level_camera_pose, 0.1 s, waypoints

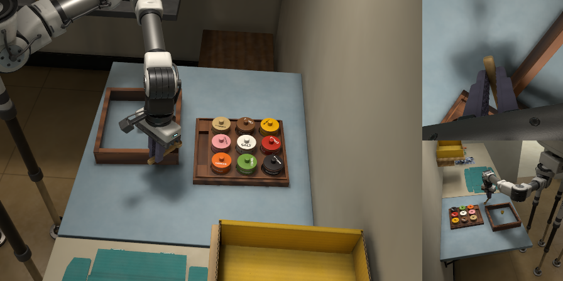R -118 923 757, -10 99 -10, -73 0 68, 11. Base. Camera 1026, 2 75 66, 100 -2 0
R470731439490599490427500568011 B500500500

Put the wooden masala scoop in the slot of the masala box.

R491731451494598480404499527000 B499500500
